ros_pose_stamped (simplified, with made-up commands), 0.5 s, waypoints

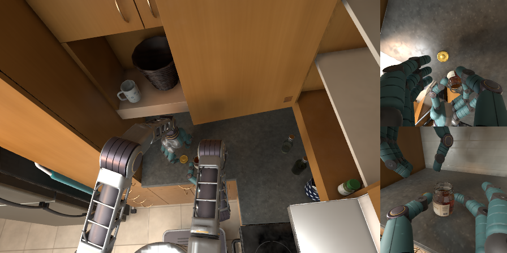R 637 -159 992, 93 33 -19, 33 -94 1, 61, tips 0 -46 231, 37 124 233, 0 43 234, -37 124 232. L 702 -55 1067, -2 0 -100, 57 -82 -1, 74, tips 0 53 232, 37 -50 235, 0 -50 235, -37 -50 235. Camera 130 -309 2390, 48 12 -87, -4 -99 -16
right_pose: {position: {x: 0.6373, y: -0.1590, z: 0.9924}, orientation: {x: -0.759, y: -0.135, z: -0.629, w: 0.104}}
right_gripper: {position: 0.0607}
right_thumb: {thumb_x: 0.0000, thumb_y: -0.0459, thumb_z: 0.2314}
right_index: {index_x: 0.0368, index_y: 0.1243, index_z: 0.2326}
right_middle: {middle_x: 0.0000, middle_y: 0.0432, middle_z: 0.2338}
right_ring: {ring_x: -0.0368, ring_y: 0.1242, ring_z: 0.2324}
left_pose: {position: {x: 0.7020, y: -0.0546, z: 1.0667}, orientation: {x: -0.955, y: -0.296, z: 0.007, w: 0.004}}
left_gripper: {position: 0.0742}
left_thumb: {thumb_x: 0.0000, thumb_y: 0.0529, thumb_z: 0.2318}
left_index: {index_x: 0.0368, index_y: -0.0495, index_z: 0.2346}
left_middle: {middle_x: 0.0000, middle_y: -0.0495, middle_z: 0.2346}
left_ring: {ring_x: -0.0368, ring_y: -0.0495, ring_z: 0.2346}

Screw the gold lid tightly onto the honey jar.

right_pose: {position: {x: 0.5983, y: -0.1240, z: 0.9723}, orientation: {x: -0.751, y: -0.158, z: -0.626, w: 0.134}}
right_gripper: {position: 0.0458}
right_thumb: {thumb_x: 0.0000, thumb_y: -0.0172, thumb_z: 0.2226}
right_index: {index_x: 0.0369, index_y: 0.1243, index_z: 0.2326}
right_middle: {middle_x: 0.0000, middle_y: 0.0011, middle_z: 0.2187}
right_ring: {ring_x: -0.0369, ring_y: 0.1243, ring_z: 0.2321}
left_pose: {position: {x: 0.7021, y: -0.0542, z: 1.0402}, orientation: {x: -0.954, y: -0.299, z: 0.002, w: -0.001}}
left_gripper: {position: 0.0743}
left_thumb: {thumb_x: 0.0000, thumb_y: 0.0534, thumb_z: 0.2317}
left_index: {index_x: 0.0369, index_y: -0.0498, index_z: 0.2347}
left_middle: {middle_x: 0.0000, middle_y: -0.0499, middle_z: 0.2347}
left_ring: {ring_x: -0.0369, ring_y: -0.0499, ring_z: 0.2347}
